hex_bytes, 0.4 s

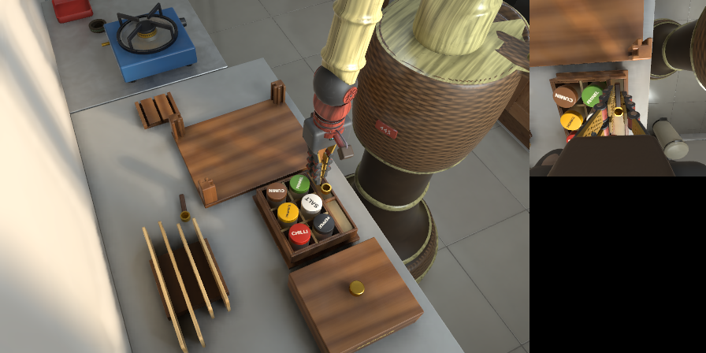R 130 837 608, 0 100 0, 91 0 40, 11. Base. Camera 917, 0 82 58, 100 0 0

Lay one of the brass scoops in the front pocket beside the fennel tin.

80180D856800800800FFB800800800
